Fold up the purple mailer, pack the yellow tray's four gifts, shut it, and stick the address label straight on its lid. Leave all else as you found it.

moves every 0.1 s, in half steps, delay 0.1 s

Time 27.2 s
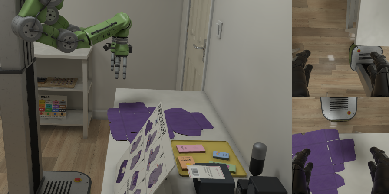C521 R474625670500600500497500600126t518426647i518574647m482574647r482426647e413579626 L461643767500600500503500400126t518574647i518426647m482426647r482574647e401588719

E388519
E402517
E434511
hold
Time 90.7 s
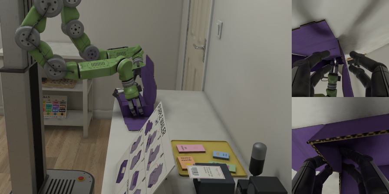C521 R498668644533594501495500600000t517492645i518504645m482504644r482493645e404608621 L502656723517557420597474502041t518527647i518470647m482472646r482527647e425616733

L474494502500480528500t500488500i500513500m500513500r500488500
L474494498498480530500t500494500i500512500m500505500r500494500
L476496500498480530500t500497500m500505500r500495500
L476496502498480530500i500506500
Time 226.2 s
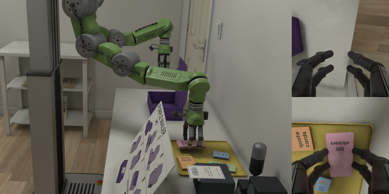C521 R554662563500600500490500599049t518468646i518533646m482533646r482468646e482592592 L533639744501599490489510599031t518523647i518477647m482477647r482523647e461593723

R471448571
R468460585500502502500
R464470593
R464474595502502502500
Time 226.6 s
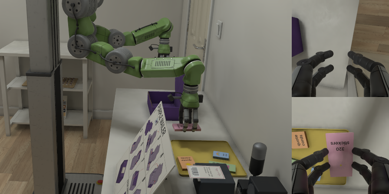C521 R549650577501600499490501600049t518468646i518533646m482533646r482468646e474591600 L532639744501599490489510599031t518523647i518477647m482477647r482523647e461593723

R462480597
R462484597
R462488597
R464492599502502502500
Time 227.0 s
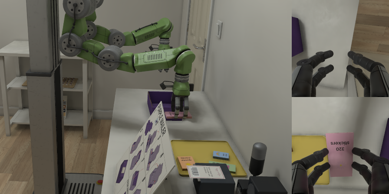C521 R541646597501600499491501600049t518468646i518533646m482533646r482468646e464592608 L532639744501599490489510599031t518523647i518477647m482477647r482523647e461593723

R468496601
R474500602
R482502602e494502524
R488502602502500500500e502502526
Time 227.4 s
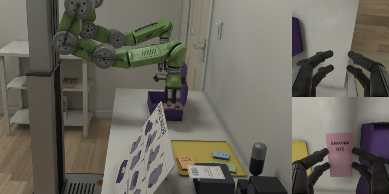C521 R535645619500600499492501600049t518468646i518533646m482533646r482468646e458591614 L532639745501599490489510599031t518523647i518477647m482477647r482523647e461593723

R492502604e509498528
R496502604
R496504604
R498504604
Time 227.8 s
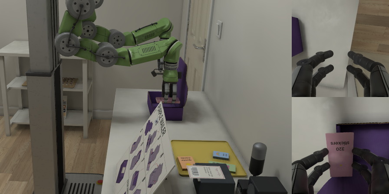C521 R534646641500600499492501600049t518468646i518533646m482533646r482468646e460591620 L533639745501599490489510599031t518523647i518477647m482477647r482523647e461593723

R498504602
R498502596
R497502560
hold
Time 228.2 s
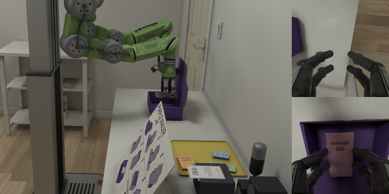C521 R534647663500600499492501600049t518468646i518533646m482533646r482468646e465589628 L533639745501599490489510599031t518523647i518477647m482477647r482523647e461593723

R498498500
hold
hold
hold
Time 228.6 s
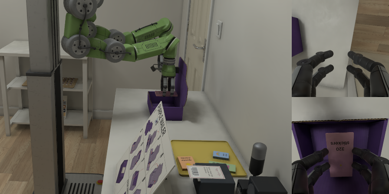C521 R534647666500600500492500600049t518468646i518533646m482533646r482468646e465588629 L532639745502599490489510599031t518523647i518477647m482477647r482523647e461593723

R498500496
R498500494 L498498498
L498498496
hold
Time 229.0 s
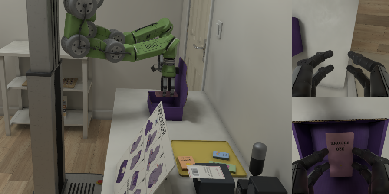C521 R534648665500600500492500600049t518468646i518533646m482533646r482468646e465589629 L533639745501599490489510599031t518523647i518477647m482477647r482523647e461593723

hold
hold
R498538498
R500578498
